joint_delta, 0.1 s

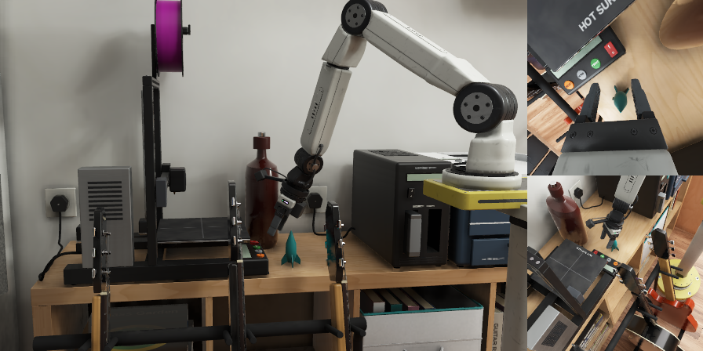R joints 50 49 111 117 10 44, 435 -347 92, 37 -21 -90, -49 -87 0, 46. Camera 647 877 406, -14 -98 -15, -99 14 0

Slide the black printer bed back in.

R482501465321494681460
